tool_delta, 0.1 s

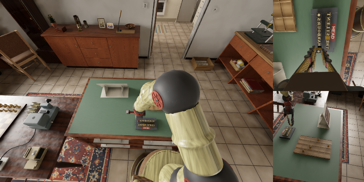R 21 862 340, 1 99 12, -1 12 -99, 19. Base. Camera 943, 0 80 59, 100 0 0

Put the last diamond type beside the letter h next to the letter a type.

R499502507500500503494 B500500500
